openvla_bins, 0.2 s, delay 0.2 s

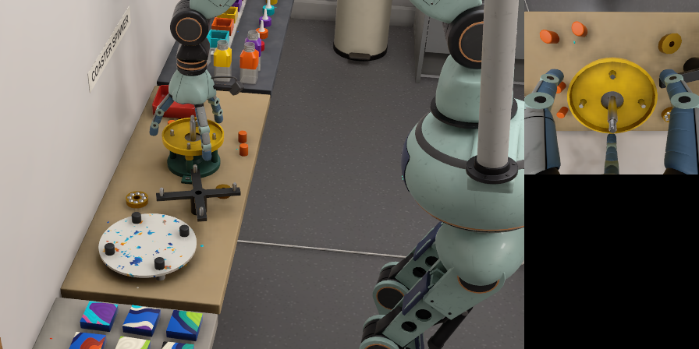R -142 -85 1798, -3 82 57, -60 44 -66, 142, tips 0 -82 147, 71 41 146, -71 41 146. Base. Camera 1840, 2 -82 -57

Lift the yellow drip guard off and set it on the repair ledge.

128 128 128 128 128 128 219 128 134 128 123 125 128 132 126 128 128 128 128
